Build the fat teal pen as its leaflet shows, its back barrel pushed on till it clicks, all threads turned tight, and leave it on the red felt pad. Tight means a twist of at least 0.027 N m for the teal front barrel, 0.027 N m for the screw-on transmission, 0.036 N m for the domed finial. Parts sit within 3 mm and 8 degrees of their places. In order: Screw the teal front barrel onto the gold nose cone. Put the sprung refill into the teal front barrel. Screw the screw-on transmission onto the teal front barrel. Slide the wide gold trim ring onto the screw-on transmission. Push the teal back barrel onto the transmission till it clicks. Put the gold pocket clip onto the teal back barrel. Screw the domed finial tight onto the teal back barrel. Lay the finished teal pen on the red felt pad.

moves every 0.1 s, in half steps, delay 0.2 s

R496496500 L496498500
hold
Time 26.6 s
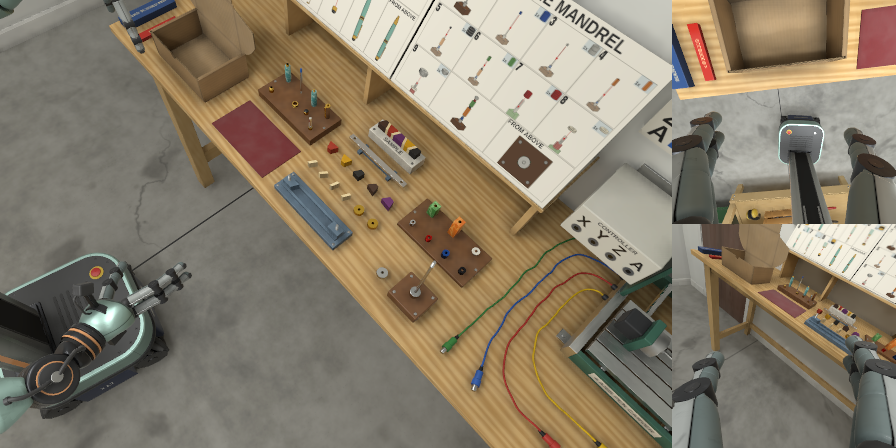C564 R426699322536536586590461479126t500425646i512574647m488574647e355629233 L394682461500600500552500415126t500575645i512426647m488426647e329650424

hold
R498498500
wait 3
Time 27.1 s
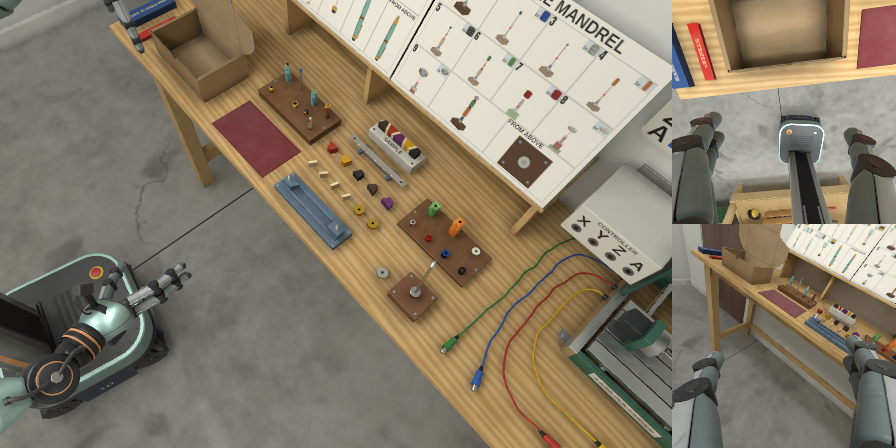C564 R426699322535536586590462479126t500425646i512574647m488574647e355629233 L394682461500600500552500415126t500575645i512426647m488426647e329650424

L498498502
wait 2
R496492500 L496494500
R496478500e500482500 L496480500e500482500
R496460500e500466500 L498462500e502462500
R496448500e504450498 L498450502e502452502
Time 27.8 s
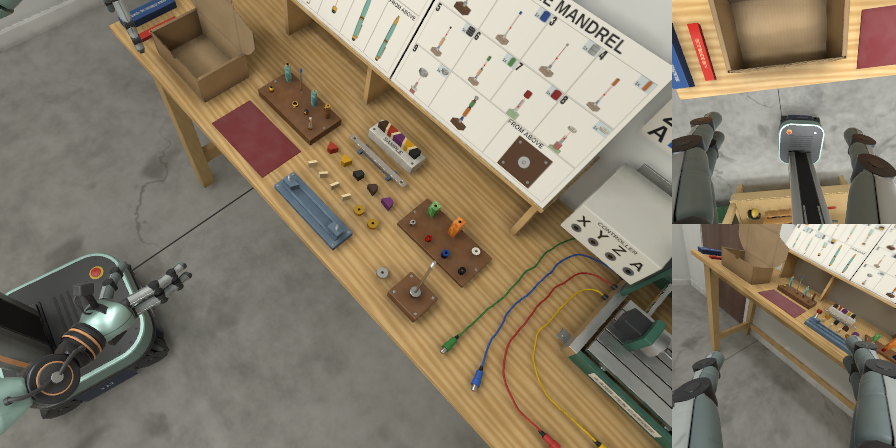C564 R426698322536536586590462479126t500425646i512574647m488574647e355627232 L394681461500600500552500415126t500575645i512426647m488426647e329649424

R496446500e510444495 L496448502e504454502
R496448500e508450497 L496450502e502456502
R496458500e496464502 L498460500e500456500
R496476500e485488509 L496476500e498466500
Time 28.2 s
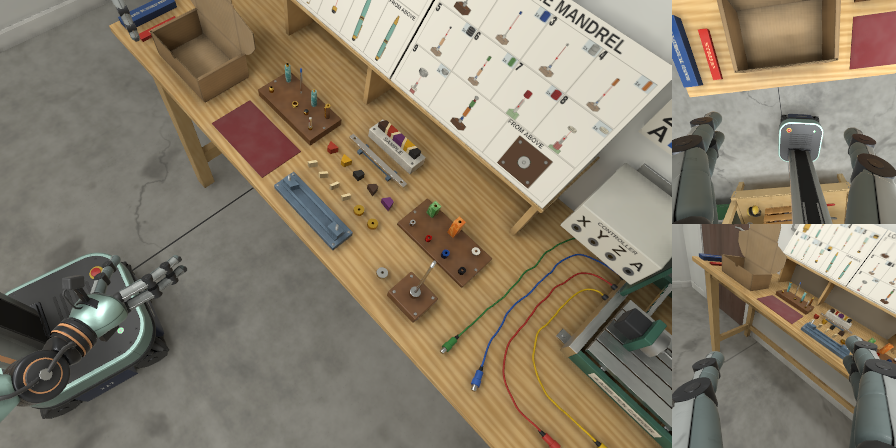C564 R426688322535536586590462479126t500425646i512574647m488574647e357616232 L394671461500600500552500415126t500575645i512426647m488426647e329639424

L496490500
hold
hold
hold
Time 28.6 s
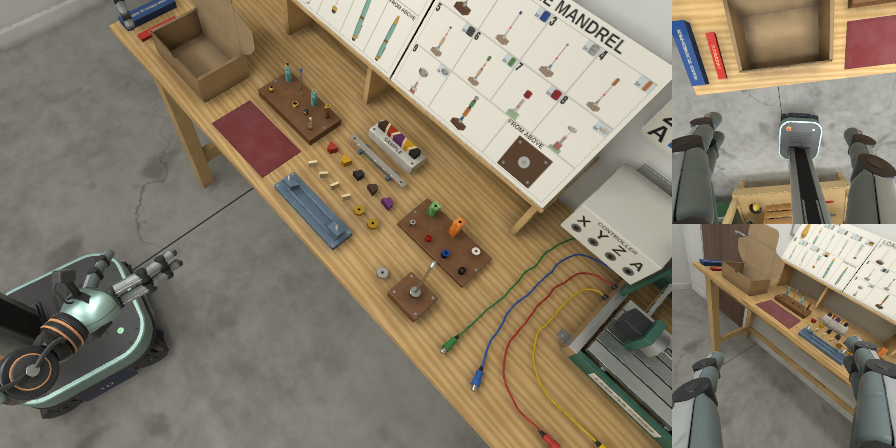C564 R425684322536536586590462479126t500425646i512574647m488574647e355615233 L394667461500600500552500415126t500575645i512426647m488426647e329635424

R498496500
L489500509500502498500t500492500i500509500m500509500
L474504524502508496500t500488500i500512500m500512500
L457510545504514494500t500489500i500511500m500511500
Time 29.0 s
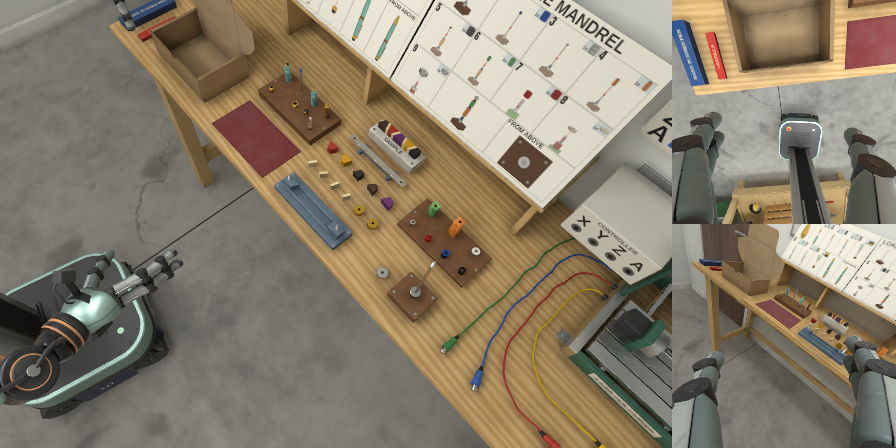C564 R426684322535536586590462479126t500425646i512574647m488574647e355614233 L394667461500600500552500414126t500573646i512428647m488428647e328635425

L439512566509520493500t500491500i500511500m500511500
L427512575511524491500t500493500i500511500m500511500
L419508577513530491500t500494500i500511500m500511500
L421500567515532493500t500494500i500511500m500511500
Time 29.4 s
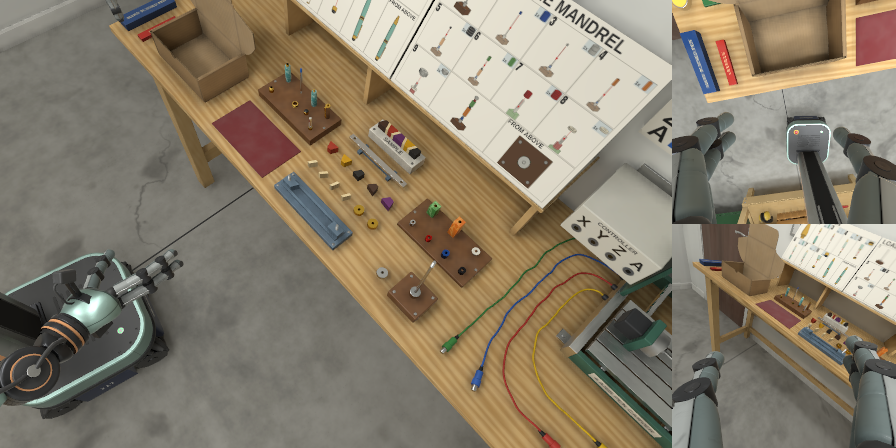C564 R426684322535536586590462479126t500425646i512574647m488574647e355614233 L383670474506600506540503408098t500559646i512444647m488444647e317641432

L424496557516532495500t500493499i500511496m500511496
L433490546516534497500t500493499i500511492m500511492
L435488538516534499500t500492500i500513486m500513486
L442484530514534499500t500491497i500512487m500512487
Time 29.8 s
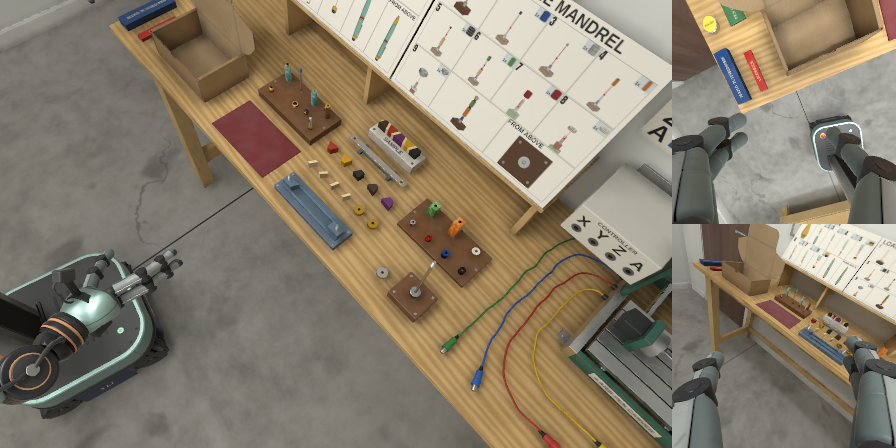C564 R425684322535536586590462479126t500425646i512574647m488574647e355614233 L368669486512598515516513402075t500551645i512459643m488459643e299645441

L446484522514534501500t500491494i500511492m500511492
L451482517514534503500t500491490i500510497m500510497
L453480511514534503500t500488487i500506499m500506499
L456478505514536505500t500489490i500506500m500506500
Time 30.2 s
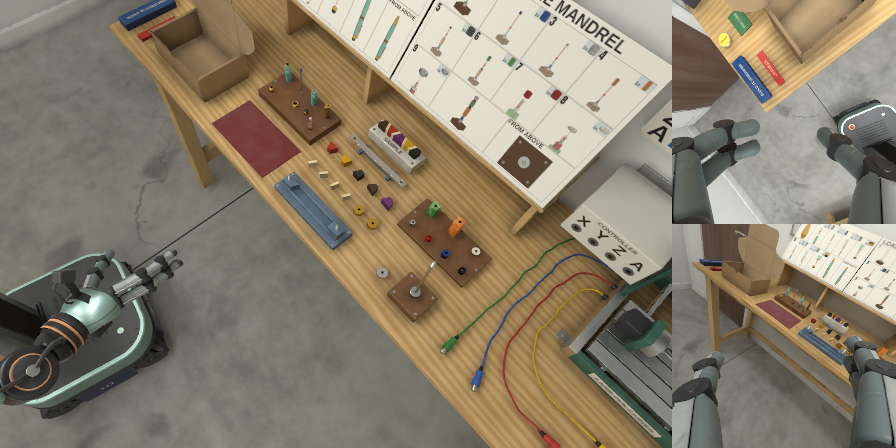C564 R425684322535536586590462479126t500425646i512574647m488574647e355614233 L358667491516596521495522403052t500541641i512472631m488472631e283645447

L460480501512536505500t500492494i500504500m500504500
L464482496512534507500t500494498
L464482492512534507500t500495500
L469482488510536507500t500494500
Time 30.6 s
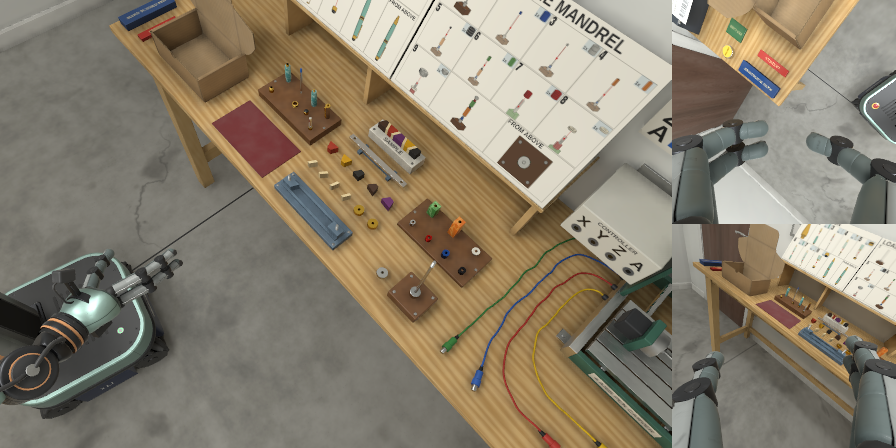C564 R425684322535536586590462479126t500425646i512574647m488574647e355614233 L349663492519595526469530410033t500529629i512478631m488478631e270641452

L469482486509536509500
L471482482509536509500
L471484478507536509500
L474486474507534511500
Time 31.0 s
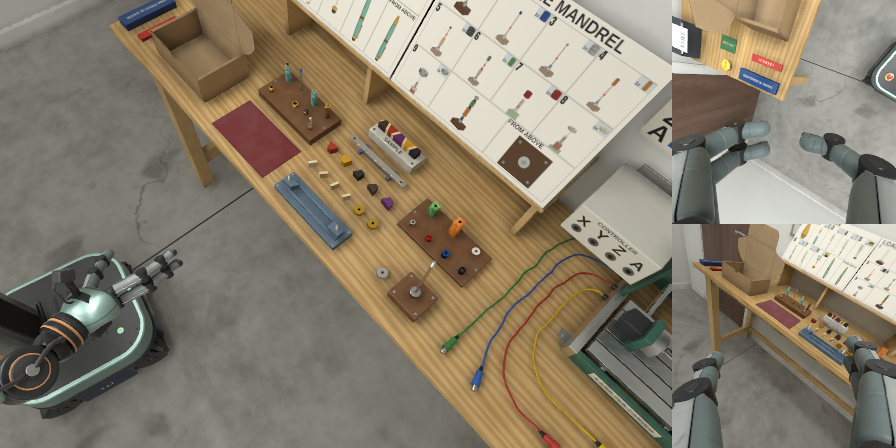C564 R425684322535536586590462479126t500425646i512574647m488574647e355614233 L342658489521594528442535426026t500522629i512479631m488479631e259636456

L474488472507534511500
L478488474505532508500
L481490479503528508500
L485494485502518506500
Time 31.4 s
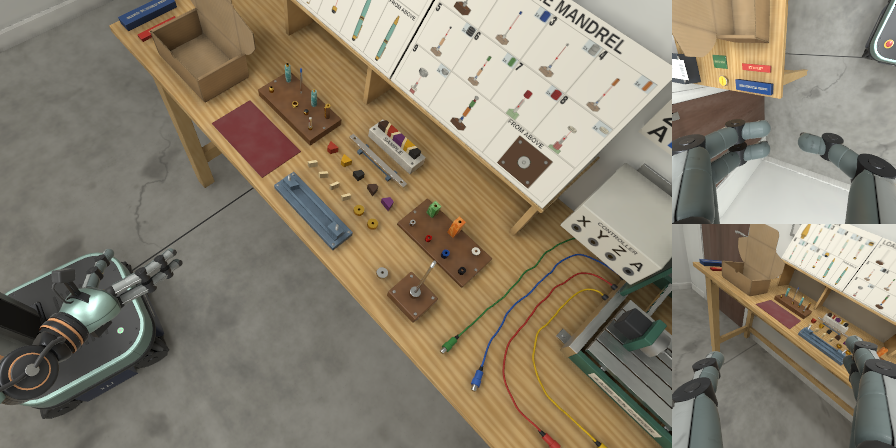C564 R425684322535536586590462479126t500425646i512574647m488574647e355614233 L338656485521594528426534443026t500522629i512479631m488479631e251629460

L493496491500508502500
hold
L498498500500500500500
hold
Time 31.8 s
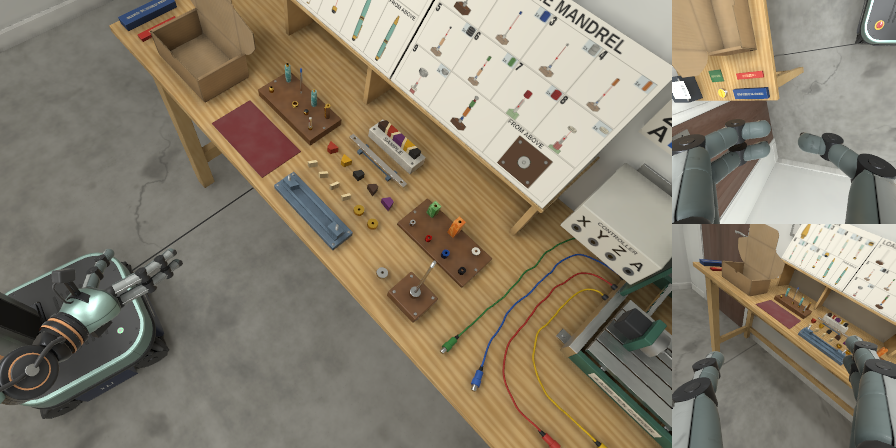C564 R425684322536536586590462479126t500425646i512574647m488574647e355614233 L336655482521594527418532452026t500522629i512479631m488479631e249626461

B501499500
B504494500
B509488500
B515482500
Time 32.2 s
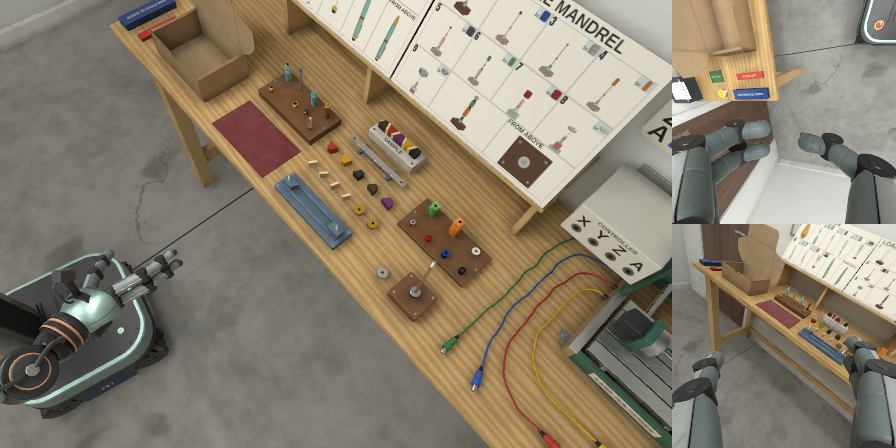C564 R426683322536536586590461479126t500425646i512574647m488574647e356614232 L336655482521594527419532452026t500522629i512479631m488479631e250626461

B520476501
L508500497 B525469501
B529464501
B532459501
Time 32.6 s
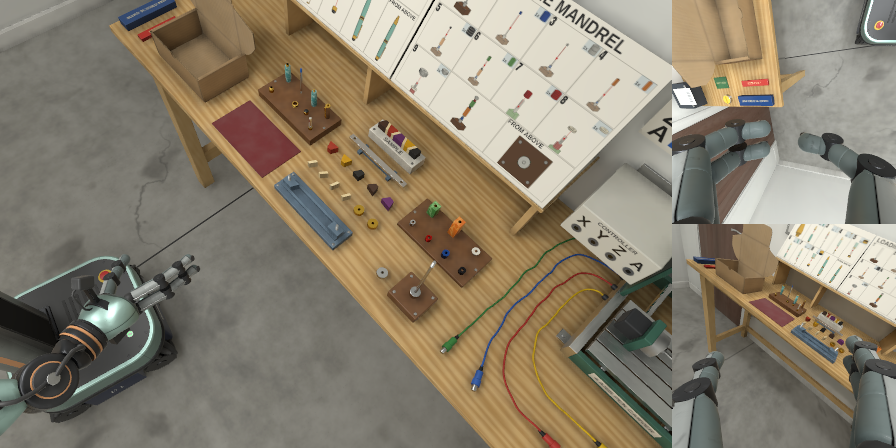C564 R438683318536536586590461479126t500425646i512574647m488574647e368614228 L348655478521594527419532452026t500522629i512479631m488479631e261626457

B535455501
B539451501
B542449501
B543446501
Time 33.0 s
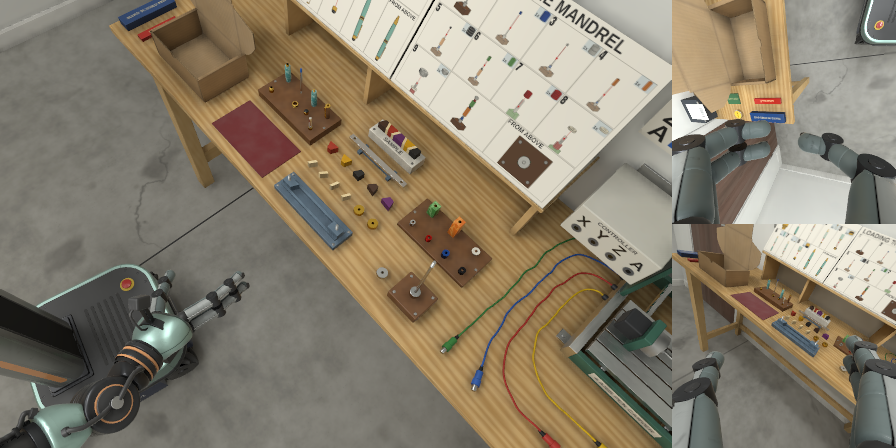C564 R460684310535536586590461480126t500425646i512574647m488574647e391614220 L370655470521594527419532451026t500522629i512479631m488479631e283626448

B545444501
B546442501
B546442501
B545444501
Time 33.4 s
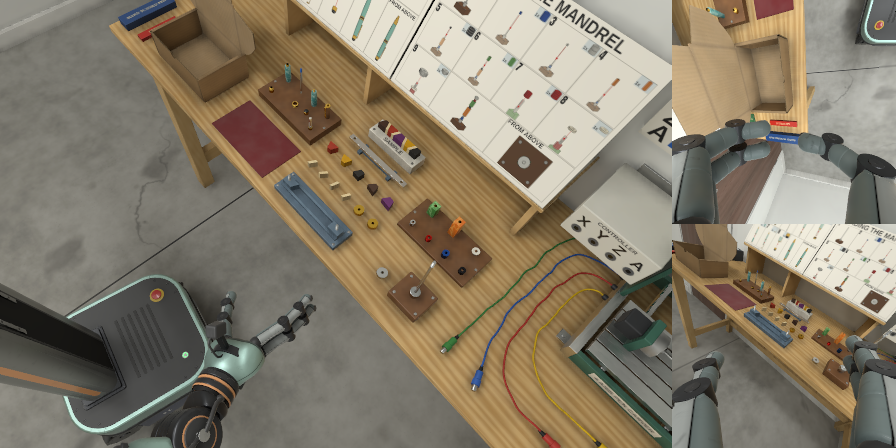C564 R489684301535536586590461480126t500425646i512574647m488574647e419614211 L398656460521594527419532451026t500522629i512479631m488479631e311626438

B544445501
B542447501
B540449501
B538453501
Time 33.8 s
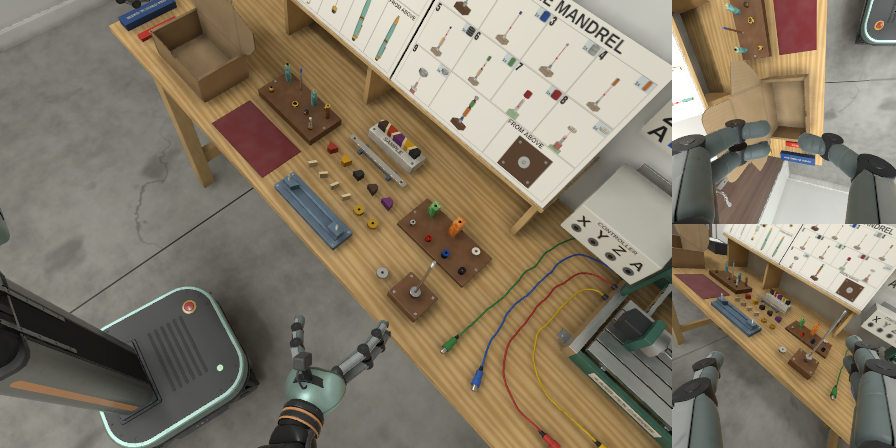C564 R518684291535536587590462480126t500425646i512574647m488574647e448614201 L427655450520594528419532451026t500522629i512479631m488479631e339626428

B535457501
B532461501
B527466501
B522472501
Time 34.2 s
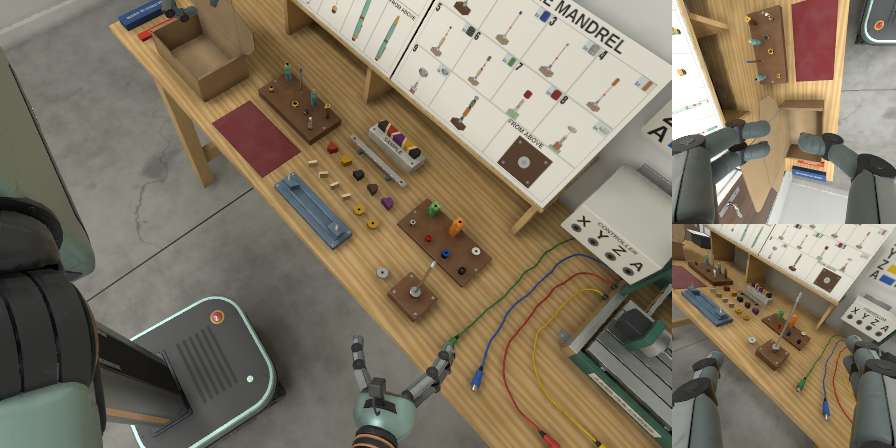C564 R543684283534536587590462480126t500425646i512574647m488574647e472614193 L452655441520594528419532451026t500522629i512479631m488479631e362626420

B518477500
B514482500
B508490500
B503496500
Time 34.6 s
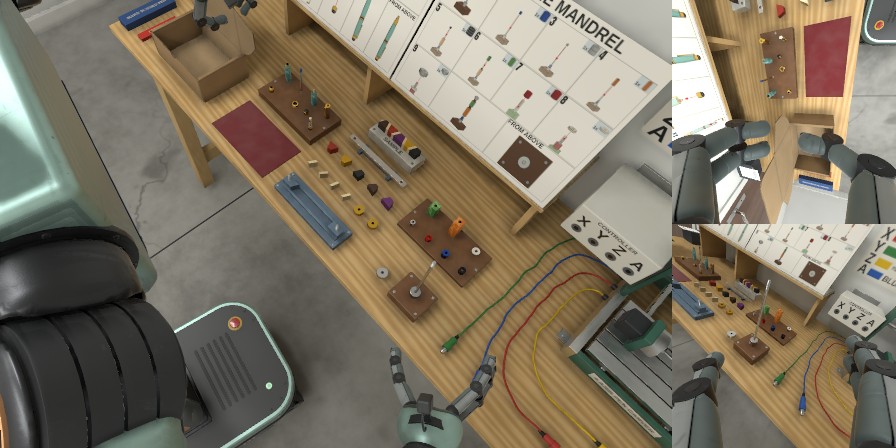C564 R553684279534536587590462480126t500425646i512574647m488574647e484614189 L462655437520594528419532451026t500522629i512479631m488479631e374625416

hold
hold
hold
hold
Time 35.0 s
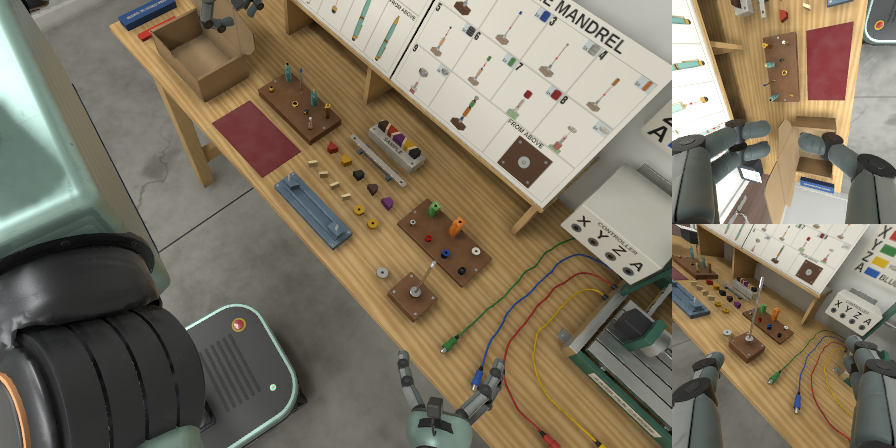C564 R554684279534536587590461480126t500425646i512574647m488574647e485614188 L462655437521594528419532451026t500522629i512479631m488479631e375625415

hold
hold
hold
hold
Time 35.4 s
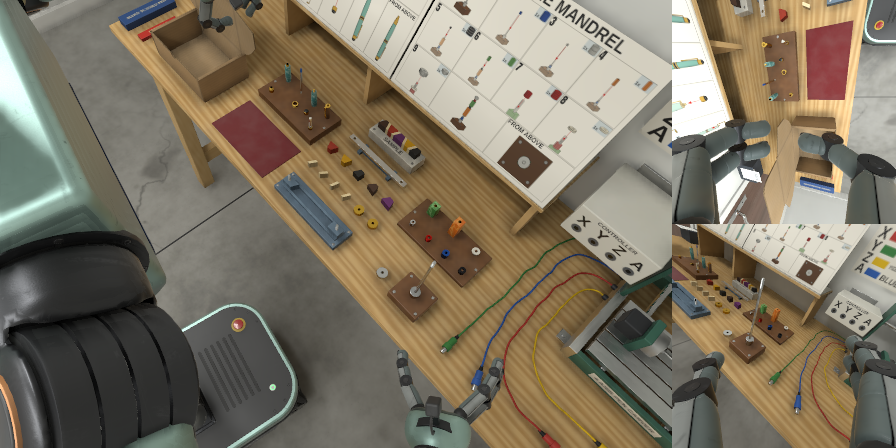C564 R554684279534536587590462480126t500425646i512574647m488574647e485614188 L463655437520594528419532451026t500522629i512479631m488479631e375626415

hold
L503516508498498502500
L511534519494498504500
L518552527492496505500
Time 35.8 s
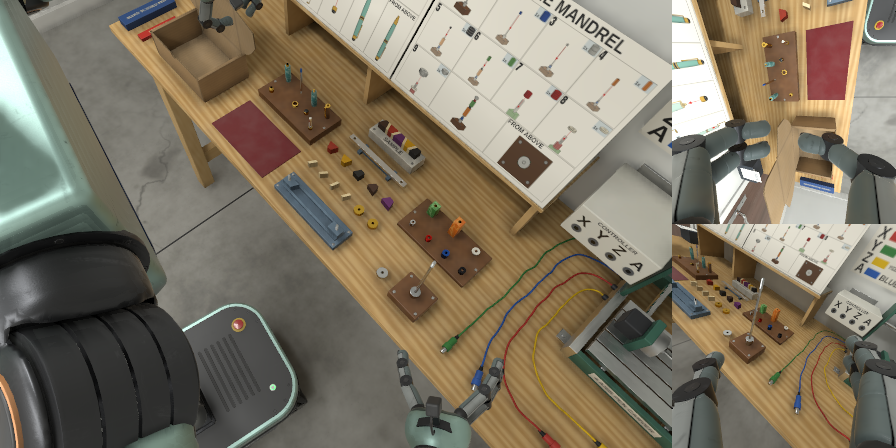C564 R554684279534536587590461480126t500425646i512574647m488574647e485614188 L463657438520594527419532450026t500522629i512479631m488479631e377628414

L522562536492496505500
L524570538489494507500
L522570538489494507500
L522572538489494507500
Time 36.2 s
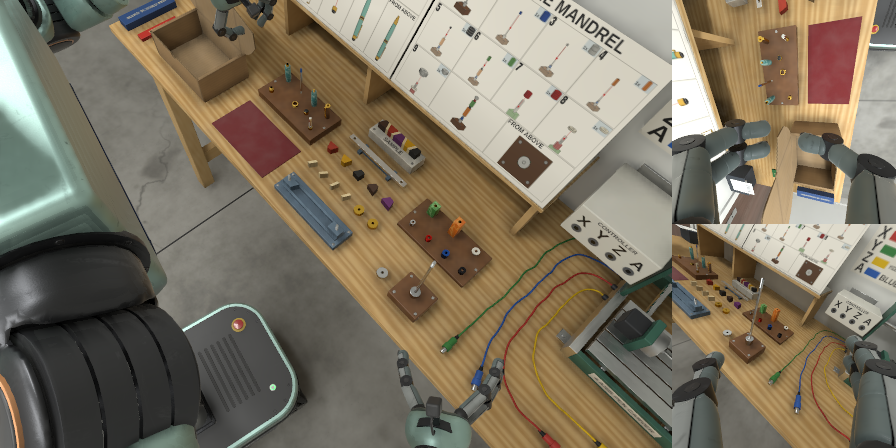C564 R554684279534536587590462480126t500425646i512574647m488574647e485614188 L467669445515597521420524445026t500522629i512479631m488479631e388639407

L522570538490494505500
L524572538490496505500
L524572538491496507500
L523570540491494507500
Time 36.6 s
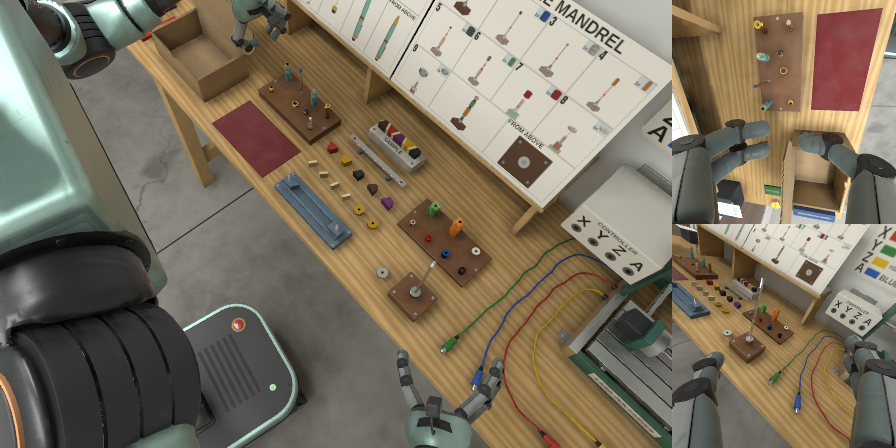C564 R554684279534536587590462480126t500425646i512574647m488574647e485614188 L472685453509599513421515441026t500522629i512479631m488479631e401643403

L523570540490494505500
L524570538490494505500
L522566538492494505500
L518554531494496506500
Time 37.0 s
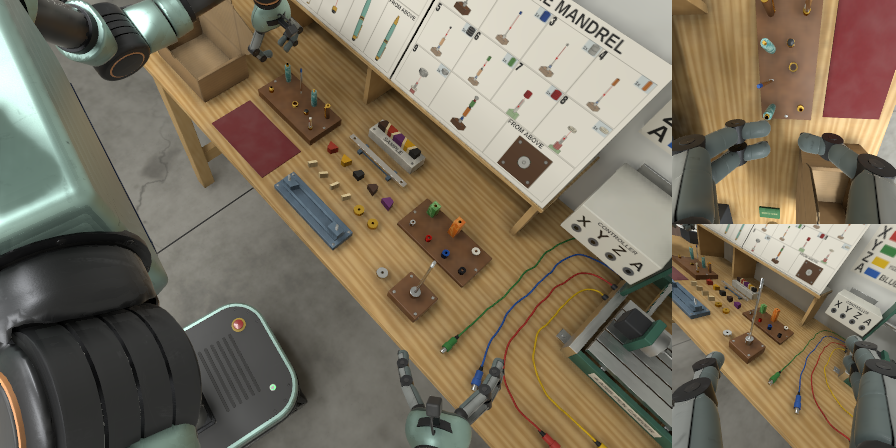C564 R554684279534536587590462480126t500425646i512574647m488574647e485614188 L479703462503600503423504436026t500522629i512479631m488479631e417642404

L512542523494496504500
L505522512498498502500
hold
hold
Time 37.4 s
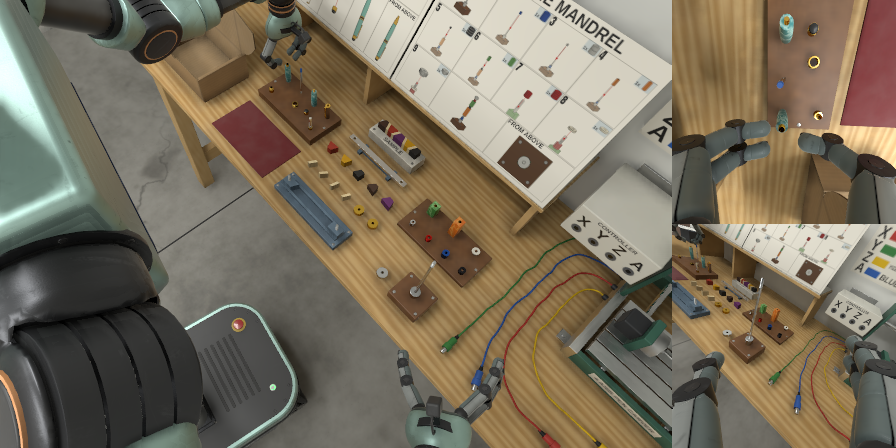C564 R555684279534536587590462480126t500425646i512574647m488574647e485614188 L481711466500600500424500435026t500522629i512479631m488479631e429635408

hold
hold
hold
hold
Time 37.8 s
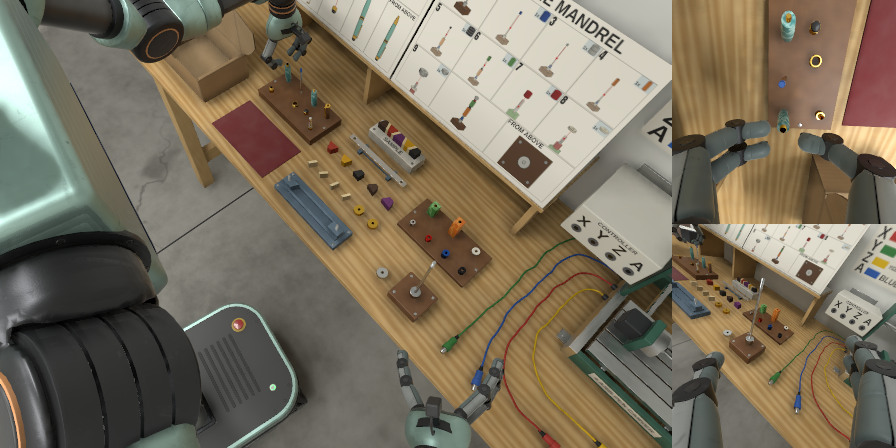C564 R554684279534536587590462480126t500425646i512574647m488574647e485614188 L481710466500600500424500435026t500522629i512479631m488479631e429635408

hold
L496496500
hold
hold
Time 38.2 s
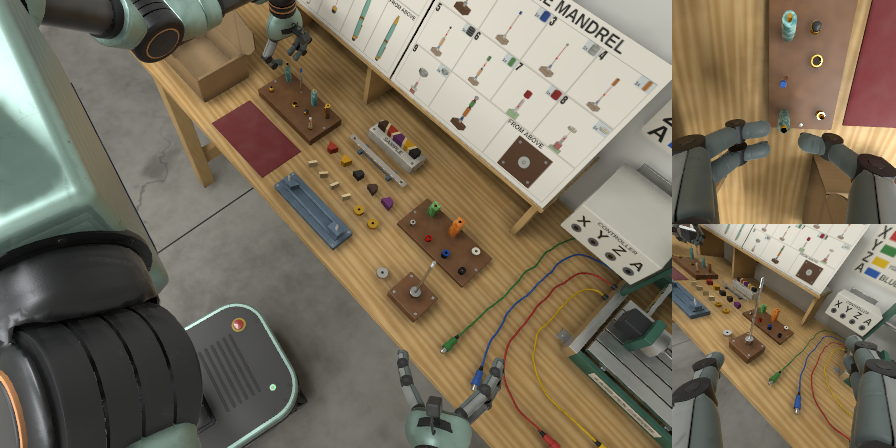C564 R554684279534536587590462480126t500425646i512574647m488574647e485614188 L481710466500600500424500435026t500522629i512479631m488479631e429635408

hold
L498512498t500501500i500501500m500501500
L496522496t500498499i500503499m500503499
L496528496t500498500i500503500m500503500
L498526498t500498499i500503499m500503499
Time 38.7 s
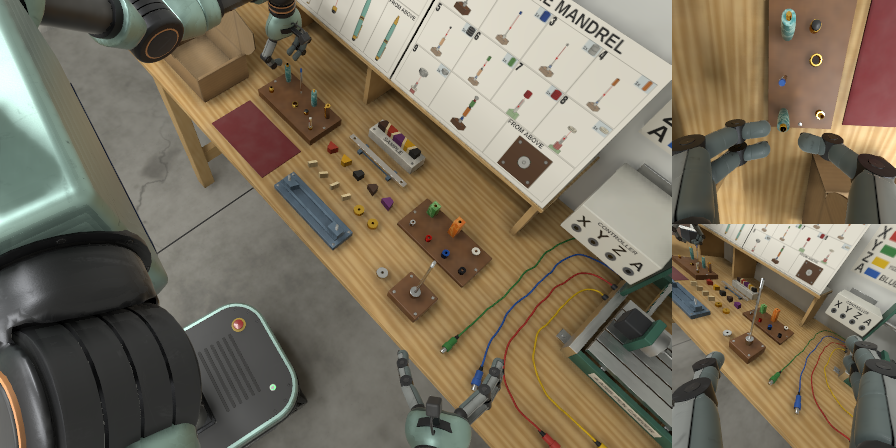C564 R554684279534536587590462480126t500425646i512574647m488574647e485614188 L481712466500600500424500435026t500522629i512480631m488480631e429635407

L498522500t500494498i500505498m500505498
L498518500t500499500i500501500m500501500
L498510498t500497499i500503499m500503499
Lt500501501i500498501m500498501
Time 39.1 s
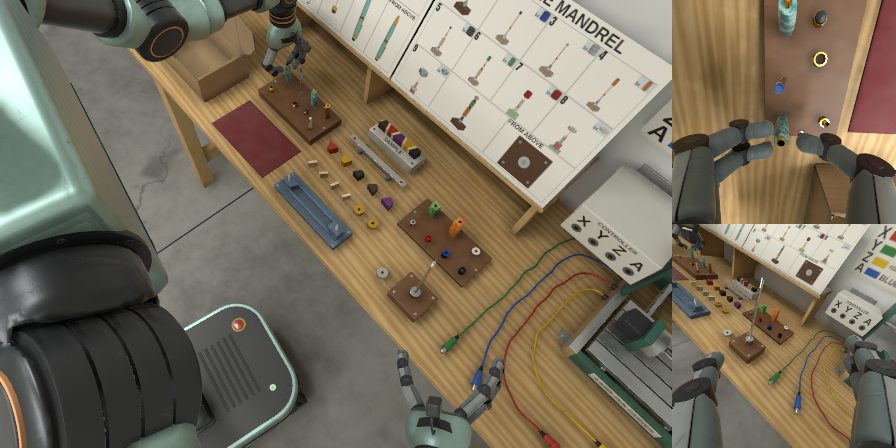C564 R554684279534536587590462480126t500425646i512574647m488574647e485614188 L480718465500600500424500435016t500518628i512484629m488484629e431634408

Lt500501501
Lt500497501i500503501m500503501
Lt500495501
Li500505500m500505500
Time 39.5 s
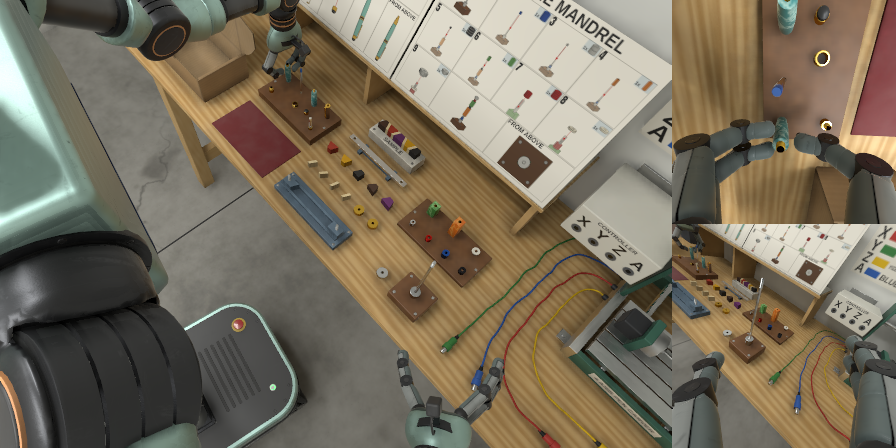C564 R554684279534536587590462480126t500425646i512574647m488574647e485614188 L481718465500600500424500435017t500518629i512484630m488484630e432634408

Lt500496500i500505500m500505500
Lt500497500
Lt500498498i500503499m500502499
Lt500495496i500505497m500504497
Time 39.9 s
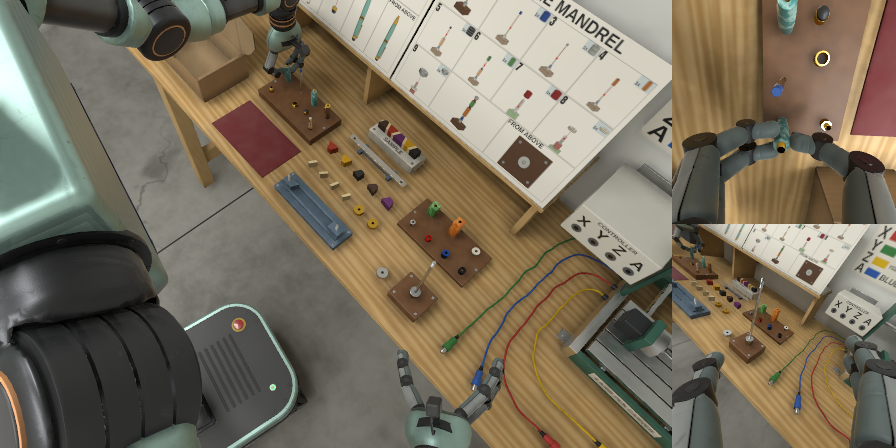C564 R554684279534536587590462480126t500425646i512574647m488574647e485614188 L481718465500600500424500435007t500513630i512488631m488489631e432634408

hold
Li500506497m500504498
Lt500496498m500503499
Li500505498
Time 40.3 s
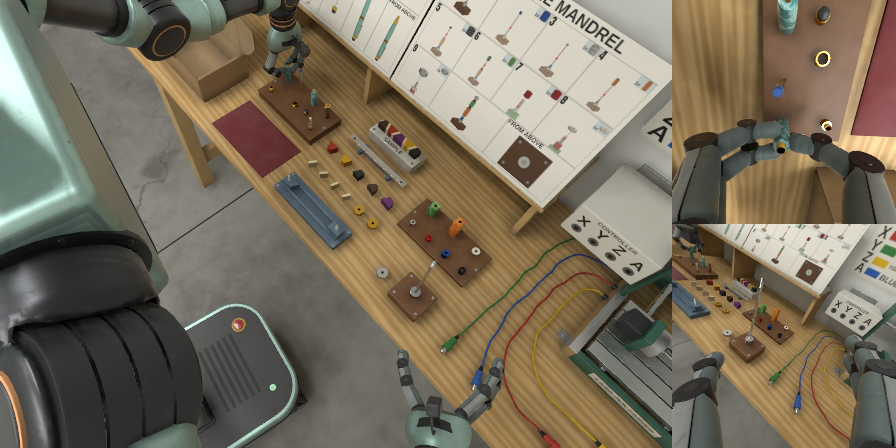C564 R554684279534536587590462480126t500425646i512574647m488574647e485614188 L481718465500600500424500435005t500512628i512489631m488490630e432634408

Lt500497499
hold
L496498500m500502500
Lt500497499i500504498
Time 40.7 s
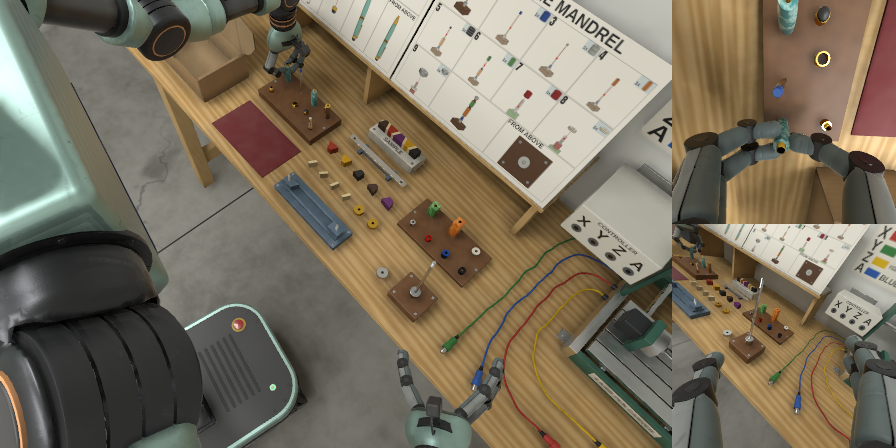C564 R554684279534536587590462480126t500425646i512574647m488574647e485614188 L481718465500600500424500435005t500512629i512489631m488490630e432634408

L496498500
Lt500498499m500501499
L496498500
hold
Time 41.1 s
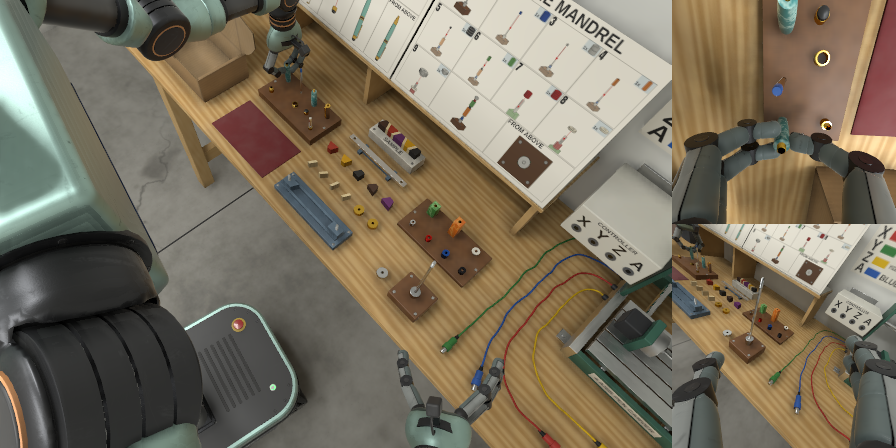C564 R554684279534536587590462480126t500425646i512574647m488574647e485614188 L481718465500600500424500435005t500512629i512489631m488490630e432634408

Li500503498
hold
L496492500
L496478500
L492472495
